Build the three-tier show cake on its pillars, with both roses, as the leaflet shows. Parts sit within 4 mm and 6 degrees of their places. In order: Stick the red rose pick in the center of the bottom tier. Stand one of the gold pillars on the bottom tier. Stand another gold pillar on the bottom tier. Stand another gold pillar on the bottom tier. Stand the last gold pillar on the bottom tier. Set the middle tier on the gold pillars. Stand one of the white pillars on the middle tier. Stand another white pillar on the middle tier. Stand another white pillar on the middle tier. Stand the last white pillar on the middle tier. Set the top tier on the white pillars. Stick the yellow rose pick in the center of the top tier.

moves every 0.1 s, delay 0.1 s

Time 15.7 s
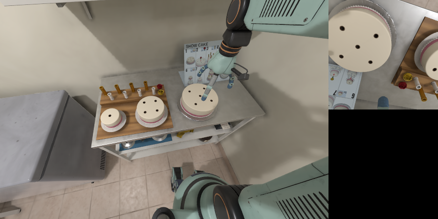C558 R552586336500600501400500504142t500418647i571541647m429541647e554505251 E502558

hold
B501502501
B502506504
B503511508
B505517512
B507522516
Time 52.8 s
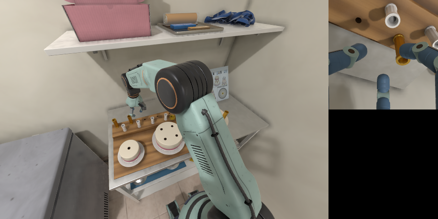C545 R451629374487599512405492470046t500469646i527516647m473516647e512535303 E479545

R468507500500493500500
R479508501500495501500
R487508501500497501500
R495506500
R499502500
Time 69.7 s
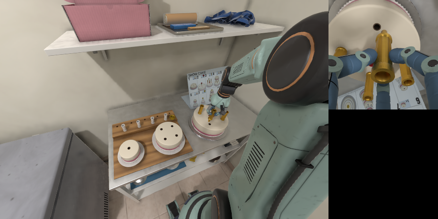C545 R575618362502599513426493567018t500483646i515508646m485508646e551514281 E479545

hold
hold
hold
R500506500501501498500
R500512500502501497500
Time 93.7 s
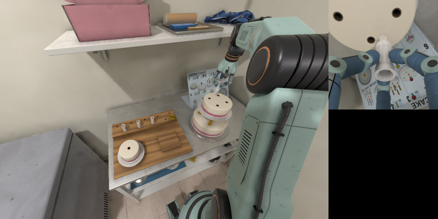C545 R583586390503599513442491581015t500486646i514508646m486508646e558522299 E479545

R510503503
hold
hold
R499500500
R500501500
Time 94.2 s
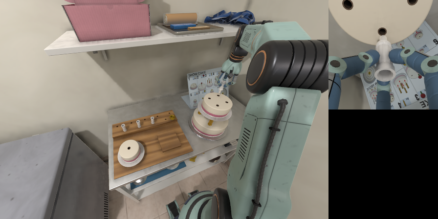C545 R589588392504599513443491581015t500486646i514508646m486508646e560524301 E479545

R500506499
R500511499501500501500
R500514499
R501515499
R500516500
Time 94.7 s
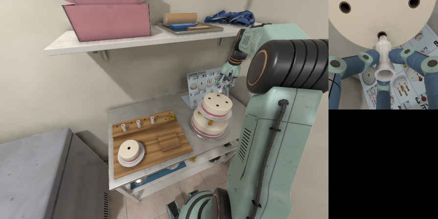C545 R589592392503599514443490581015t500486646i514508646m486508646e560524301 E479545

R500515500
R500513500
R500511500
R500507500
hold
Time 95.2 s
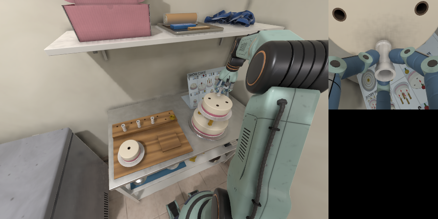C545 R589600392503599514443490581015t500486646i514508646m486508646e560525302 E479545

hold
Rt500507497i490496496m508494496
Rt500502499i497499499m503498499
Rt500499500i501500500m499501500
Rt500497500i503501500m497502500
Rt500495500i504502500m496502500
Rt500484500i513507500m488507500
Rt500486500i510506500m490505500
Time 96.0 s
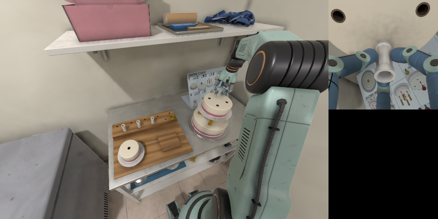C545 R589600392503599514443490581022t500482647i517510646m483510647e560525302 E479545

Rt500491500i507504500m493504500
hold
hold
R500498500
R500487500
R499476500
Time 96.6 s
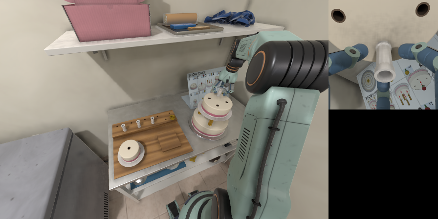C545 R589600392503599514443490581043t500470647i526515646m475515647e560525302 E479545

R496473499500498500500
R490477498500496500500
R479484497500494500500
R469490496500493499500
R459497494500491499500
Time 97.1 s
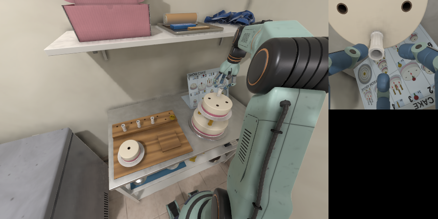C545 R584588391502599515438490578043t500470647i526515646m475515647e558522299 E479545

R453501493501490500500
R450506493501489500500
R449510492500489500500
R450514492500489500500
R450516493500489500500
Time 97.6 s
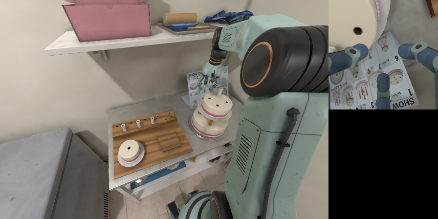C545 R562589388501599516426490566043t500470647i526515646m475515647e549518292 E479545

R451517493500489501500
R452518493500489501500
R453520493500489500500
R453521493500489500500
R452522493500489500500
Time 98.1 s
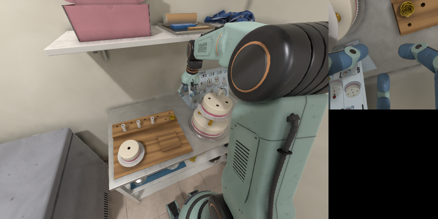C545 R534598384498599516414491550043t500470647i526515646m475515647e542517289 E479545

R453522493501489500500
R454523493501489501500
R455523493500489501500
R455524493500489500500
R455525493500489500500
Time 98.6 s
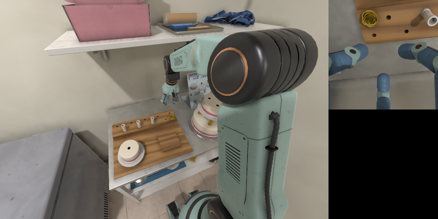C545 R506612379495599516405491528043t500470647i526515646m475515647e535520292 E479545

R457528494500489500500
R460530494501489500500
R467533495501490501500
R477533496500492501500
R487531498500493500500
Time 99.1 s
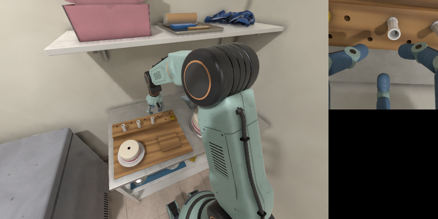C545 R485626376493599516401492510043t500470647i526515646m475515647e525526299 E479545

R495525499500495500500
R499514500
R500504500
hold
hold
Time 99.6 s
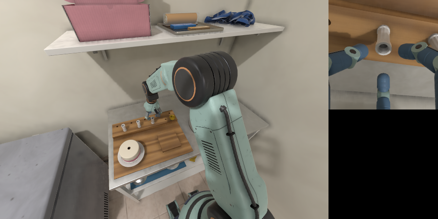C545 R479638375492599515400492501043t500470647i526515646m475515647e521530303 E479545

R500508500t500506500i496498500m504497500
R501516500
R501520500i496498500m504497500
R500519500t500506500i496498500m504497500
R500516500t500505500i496498500m504498500
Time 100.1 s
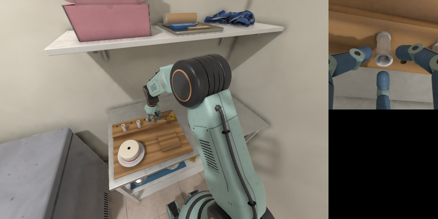C545 R480645375492599515400492501033t500476647i522513646m478512647e520532305 E479545

R500514499t500505500i496498500m505498500
R500508499t500506500i496498500m505498500
R500502500t500505500i496498500m505498500
Rt500505500i496498500m504497500
Rt500506500i496497500m505497500
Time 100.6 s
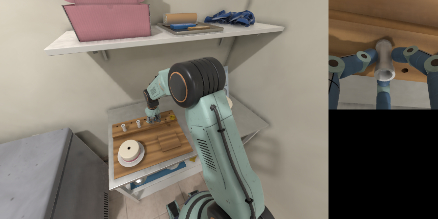C545 R480650375492599515400492501019t500484647i517510647m485509647e519535307 E479545

Rt500501500i496497500m501499500
Rt500503498i498498499m503498498
R500501500t500506496i493496496m508495495
Rt500510495i490494494m512493493
Rt500508496i492495495m509494495
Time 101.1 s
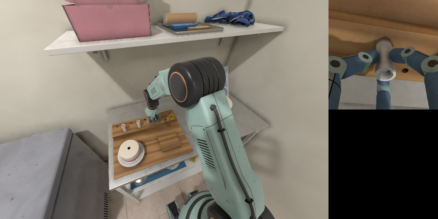C545 R480650375492599515400492501015t500486647i515509646m486508647e519535307 E479545

hold
R500494500t500507497i492496496
R500484500
R501474500
R502468500500502500500
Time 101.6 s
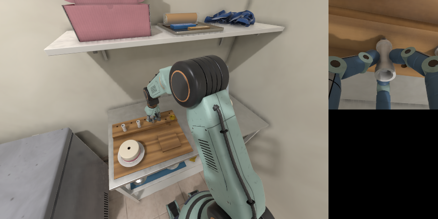C545 R480645375492599515400492501015t500486646i514509646m486508646e520533306 E479545

R509464500500505500500
R519460500500508500500
R529458500500509500500
R535460500499510500500
R539464500499510500500t500509496i491494495m511494495
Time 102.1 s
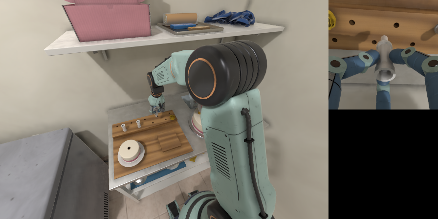C545 R490624375493598516401491514015t500486647i514509646m486508646e527524297 E479545

R542466501499510500500i490493495m512493494
R544467501499510499500t500510495i489493494m513493493
R544469500499510499500
R545470500500510499500
R546472500500510499500
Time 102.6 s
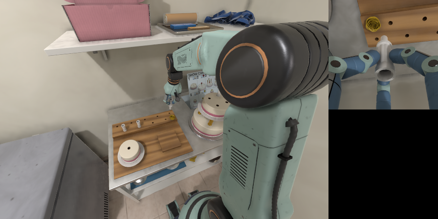C545 R513606375496599516406491532014t500487646i515509646m487508646e537517287 E479545

R547474500499509500500
R549476501499509500500
R550479501500510499500
R551481500500510499500
R551483500499510499500
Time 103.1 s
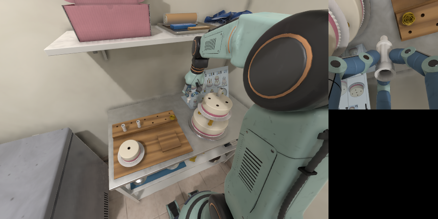C545 R540592375499599516413491549014t500487646i515509646m487508646e544514281 E479545

R552486500499510499500
R553490501499510499500
R553492501499510499500
R553495500500510499500
R553499500500510499500
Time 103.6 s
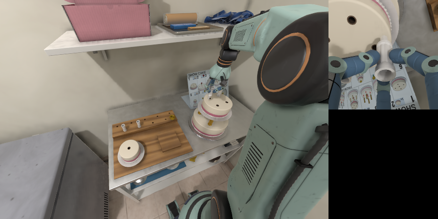C545 R569586376502599514424492564014t500487646i515509646m487508646e550514282 E479545

R550501500500509499500
R543502500499507500500i488493494m511492494
R534503500499506500500
R525504500500505499500t500507497i492495496m508494496
R516503500
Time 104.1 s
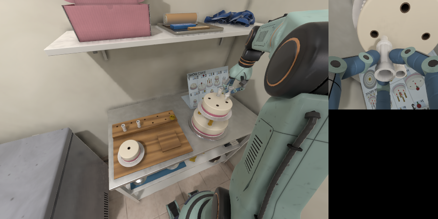C545 R593587375504599513434493575014t500487646i514509646m487508646e557516287 E479545

R506502500500501499500
hold
hold
R502506500
R504512500501500500500
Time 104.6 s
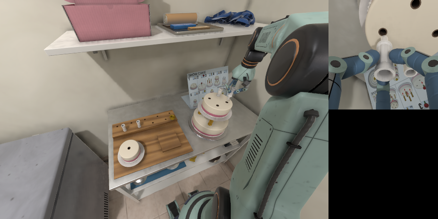C545 R596588376505599513435493576015t500486647i514509646m486508647e558517288 E479545

R503515500
R501515500
R500516500
R500516500
R500514500
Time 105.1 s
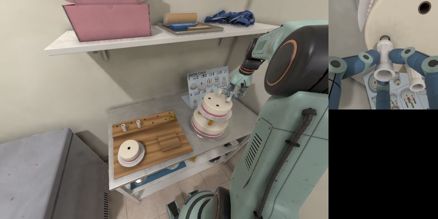C545 R597596376505599513435493576015t500486647i514509646m486508647e559517289 E479545

R500512500
R500507499
hold
Rt500508496i491494496m510494495
Rt500509496i490494495m511494494
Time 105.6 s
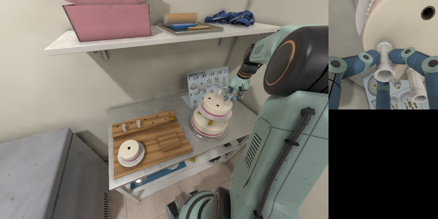C545 R597600375505599514435493576014t500487646i514509646m486508646e559518290 E479545

Rt500507497i492495496m509495496
Rt500502499i497498499m503498499
Rt500499500i501500500m499500500
Rt500496500i503502500m497501500
Rt500495500i505502500m496502500
Rt500483500i513507500m488507500
Rt500487500i511506500m490506500
Ri506503501
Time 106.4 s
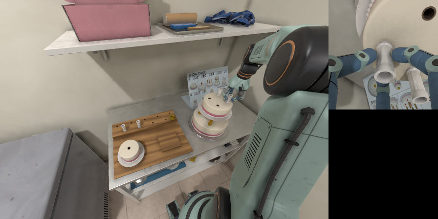C545 R597600375505599514435493576027t500480647i519511646m482510647e559518290 E479545

hold
hold
R500498501
R500486501
R499473500
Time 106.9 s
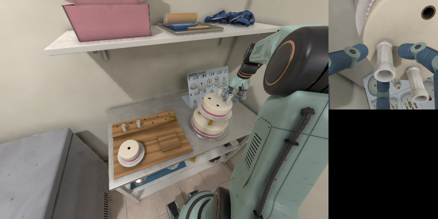C545 R597599376505599513435493576043t500470647i526515647m474515647e559518290 E479545

R495469499500498500500
R489472499500495500500
R479481499500494500500
R468491499500493500500
R458499498500492500500
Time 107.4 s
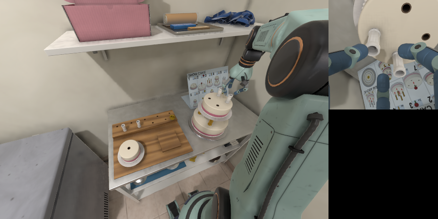C545 R590586375504599514430493571043t500470647i525515647m474515647e557516286 E479545

R451505497500491500500
R447509497500490501500
R447511497500489501500
R447513497500489501500
R447515496501490501500
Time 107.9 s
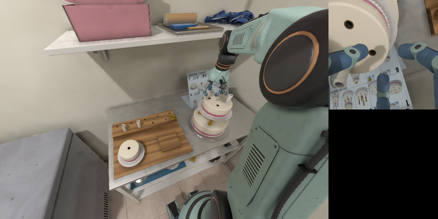C545 R562590374502599515418493557043t500470647i525515647m474515647e549513280 E479545

R448517497501490501500
R448517497500489501500
R449518497500490500500
R449520497500490500500
R450521497500489501500
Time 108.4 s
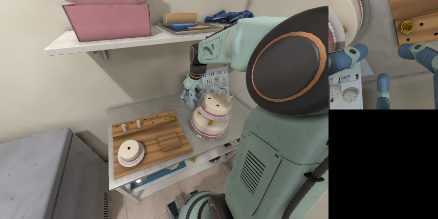C545 R533599372499599516409493540043t500470647i525515647m474515647e544513279 E479545

R450522497500489501500
R450521498501490501500
R450522497501490501500
R450522497500490501500
R451523497500490501500
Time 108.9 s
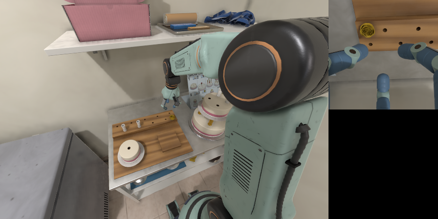C545 R505611370496599516403492521043t500470647i525515647m474515647e537516285 E479545

R451524498500489501500
R451524498500489501500
R451524497501490501500
R451525497501490501500
R454524497500490501500
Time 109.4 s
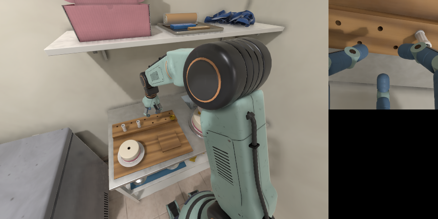C545 R478625368492599515400492502043t500470647i525515647m474515647e526523293 E479545

R457522498500490501500
R464520498501492501500
R472517498501494501500
R481514499500496501500
R489512500500497500500
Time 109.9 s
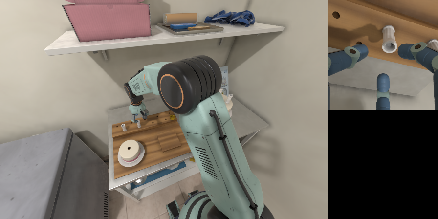C545 R458636367490599514401492487043t500470647i525515647m474515647e514532300 E479545

R495508499
hold
hold
hold
hold
hold
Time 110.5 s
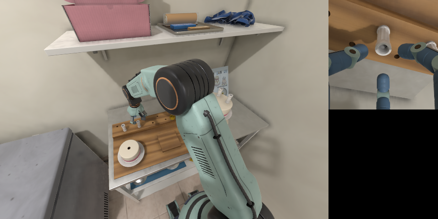C545 R456638367490599514402492485043t500470647i525515647m474515647e511534301 E479545

R501508500t500505500i495497500m505497500
R501516500
R500520500t500505500i495497500
R500519500t500505500i494497500m505497500
R500516500t500505500i495497500m505497500
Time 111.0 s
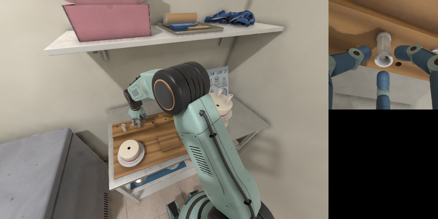C545 R456644367490599513402492485034t500475646i521512647m478512647e510536303 E479545

R501513500t500505500i495497500m505497500
R500508500t500505500i494497499m505497500
Rt500505500i494497499m505497499
Rt500505500i495497500m505497500
Rt500505500i499500500m501500500
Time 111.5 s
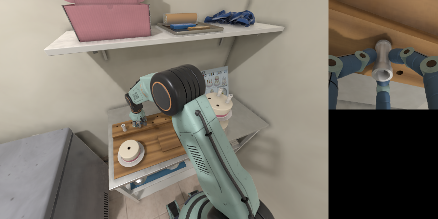C545 R456650367490599514402492485018t500483647i514508647m485508647e509538304 E479545

Rt500502499i496498498m504498498
Rt500505497i491495495m509495495
Rt500508495i486492492m514492492
Rt500509495
R500498500i488493493
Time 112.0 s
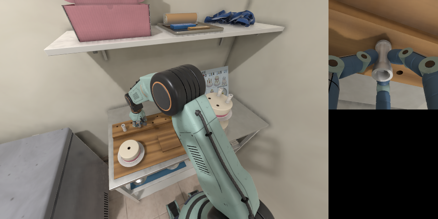C545 R456650367490599514402492485015t500484646i513507647m486508646e509538304 E479545

R500490500m512493494
R500482500
R501480500
R502481501500501500500
R508482502500503500500
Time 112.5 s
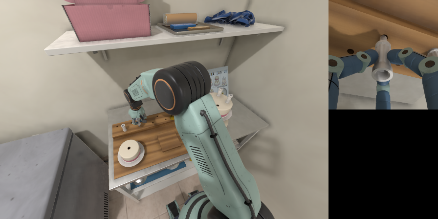C545 R457642367490599514402492485014t500484646i513507646m486508646e510535303 E479545

R516483502500504500500
R524480504499506500500
R531477505499507500500
R537475506500508500500
R543473506500509499500
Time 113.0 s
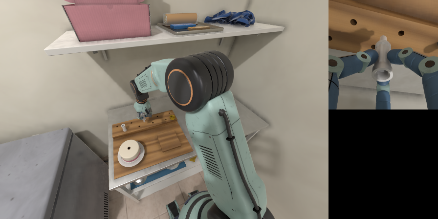C545 R466633369490599514401491493014t500484646i513507646m486508646e518529299 E479545

R544472507499510499500
R545472507499510499500
R546473507499510500500
R545473507500510500500
R545474507500510499500
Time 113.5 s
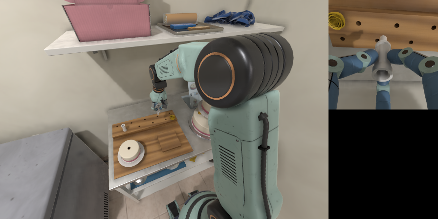C545 R493616373493599515401491514014t500484646i513507646m486508646e530521292 E479545

R546474507499510499500
R546475508499510499500
R546476507499509499500
R546477507500509499500
R547478508500510499500
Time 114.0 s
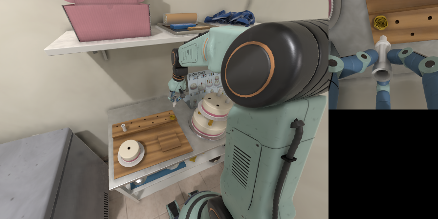C545 R516603376496599514405492530014t500484646i513507646m486508646e539516287 E479545

R548479508499510499500
R548479508499510499500
R549482507500510499500
R550484507500510499500
R549487508500509500500
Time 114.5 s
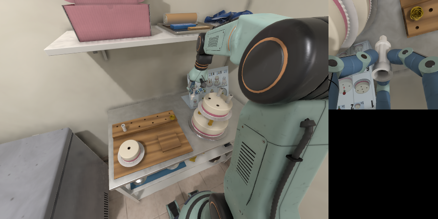C545 R546591381500599514413493549014t500484646i513507646m486508646e545515286 E479545

R547490508500509500500
R542494507499508499500i487494493
R536497506499507499500
R527501504500505499500
R519503503500504499500
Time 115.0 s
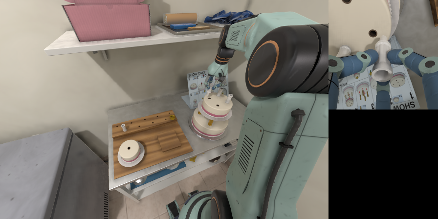C545 R569587384501599513421493561014t500484646i512507646m486508646e552518291 E479545

R510502501
hold
R500500500
hold
R500501500
R499506500501500499500
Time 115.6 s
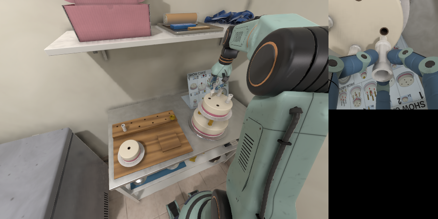C545 R573588385503599513423494563014t500484646i512507646m486508646e553518292 E479545

R497512499
R497514499501500499500
R499515500
R500515500
R500515500
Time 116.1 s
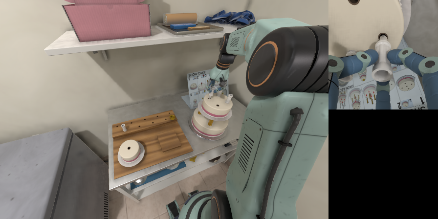C545 R572594385504599514423494563014t500484646i512507646m486508646e553518292 E479545

R500514500
R500511500
R500506500
hold
hold
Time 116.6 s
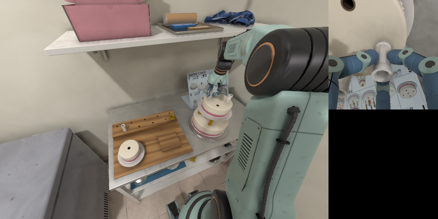C545 R572600385504599515423494563014t500484646i512507646m486508646e553519293 E479545

Rt500506497i491495495m509495495
Rt500502499i497498498m503498498
Rt500499500i501501500m499501500
Rt500497500i503502500m497502500
Rt500495500i504503500m496503500
R500501500t500486500i513508500m489507500
Rt500489500i511506500m490506500
Rm493504500
Rt500498500
